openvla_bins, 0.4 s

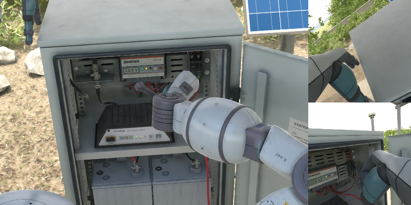R 60 -32 1540, -19 16 97, 70 -66 25, 0, tips 29 54 100, 26 61 154, 8 55 93. L -365 -220 1537, 4 85 53, 6 53 -85, 119, tips 21 14 152, 30 -130 154, 6 -130 154. Camera 2261, -4 -85 -53

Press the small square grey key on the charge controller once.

108 118 185 163 143 170 0 128 128 128 128 128 128 128 128 128 128 128 128 128 128 128 255 128 128 128 128 128 128 128 128 128
